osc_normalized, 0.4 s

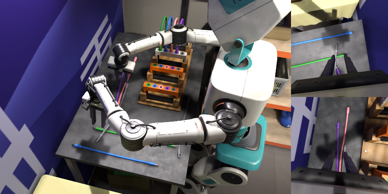R 601 -69 84, 17 -23 -96, -98 -14 -14, 36. L 579 235 88, 6 11 -99, 100 6 7, 36. Base. Camera 116 804 1120, 24 -59 -77, -93 -37 0

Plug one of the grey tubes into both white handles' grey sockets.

[-0.088, -0.113, -0.062, -0.188, 0.155, 0.081, 0.43, -0.052, 0.125, -0.087, 0.113, 0.105, -0.103, 0.43, 0.000, 0.000, 0.000]
